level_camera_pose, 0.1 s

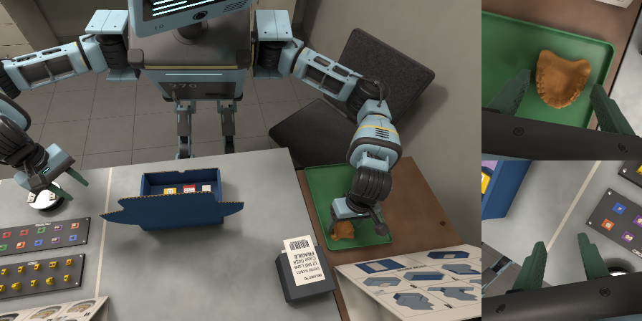R -413 650 315, 29 95 -8, -61 12 -78, 40. L 329 749 260, 2 99 -14, -99 0 -14, 76. Base. Camera 1607, 3 84 54, 100 -4 0
R397663329529595492439512422040 L582687315502599486401500486076 B500500500

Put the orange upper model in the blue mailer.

L582692315502599486401500486071
